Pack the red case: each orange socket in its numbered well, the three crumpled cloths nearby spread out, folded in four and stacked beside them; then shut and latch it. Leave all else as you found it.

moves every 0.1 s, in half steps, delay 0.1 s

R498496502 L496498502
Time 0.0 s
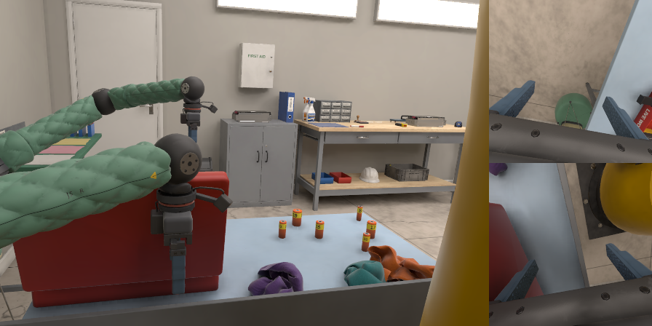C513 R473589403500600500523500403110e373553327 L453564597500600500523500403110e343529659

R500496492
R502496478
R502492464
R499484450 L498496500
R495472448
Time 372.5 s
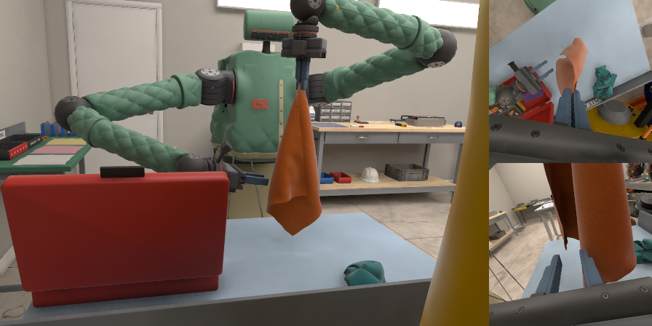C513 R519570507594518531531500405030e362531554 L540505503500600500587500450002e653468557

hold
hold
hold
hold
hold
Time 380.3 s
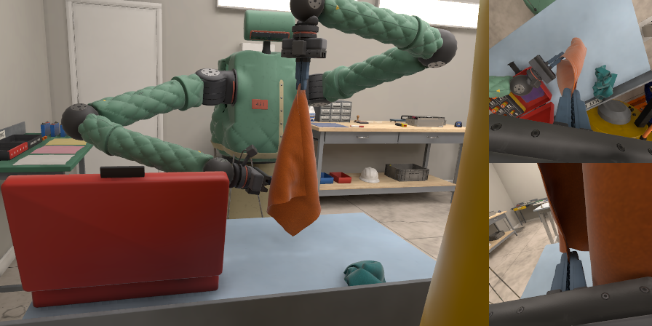C513 R537574514594518531531501405002e372536545 L540505503500600500587500450002e653468557

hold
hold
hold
R498496502 L502496502500498500500
R494494499498500502500 L504496502500494500500
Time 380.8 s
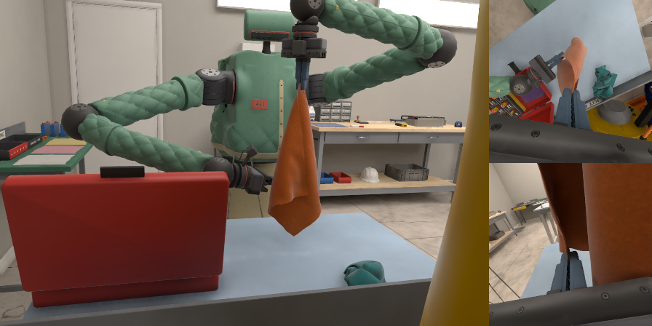C513 R537574514594518531531501405002e371536545 L540505503501600500587500451002e652468557

R488492497498500504500 L506496505500488500500e498500498
R482490496497500508500 L508496505498482502500
R476486494497500510500 L510498503498478502500
R471482491497500510500 L512498501500472500500
R467482489497500512500 L512498501500468500500e498498500
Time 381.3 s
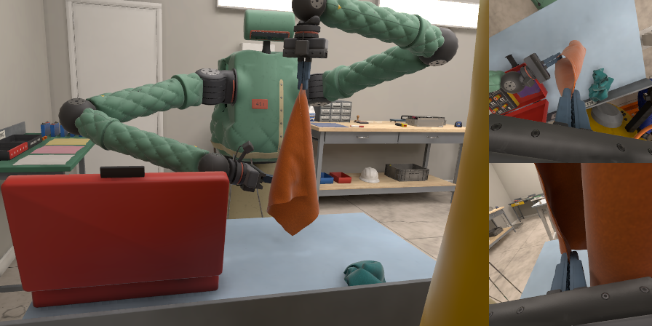C513 R531571512592523530531501405002e368530547 L541505503500600500594500465002e654466559

R463480485497502514500 L512498501500466500500e500496502
R465480487497500514500 L514496503500466500500e502498502
R465480487495500514500 L516496501500466500500e502498502
R467478487495502516500 L516498501500466500500e504500502
R471476487494502518500 L518498502500466502500e504502502
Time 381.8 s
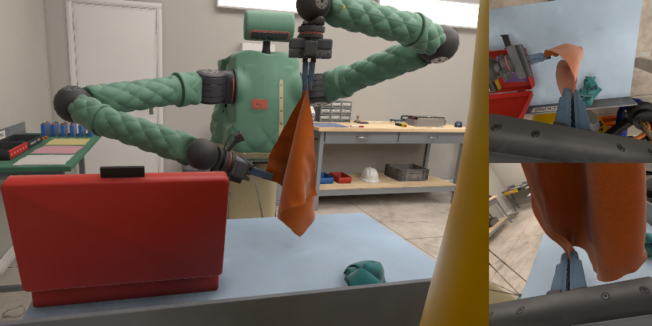C513 R520566507589537528529501404002e363520551 L545505503500600500600500499002e656464561

R473474488494500520500 L520498502500466502500e506504503
R475474488494500522500 L522500502500466500500e504502502
R477472488494502524500 L522502500500466500500e504500502
R479472488494502526500 L522500500500466500500
R479472488494500526500 L524500502500466500500
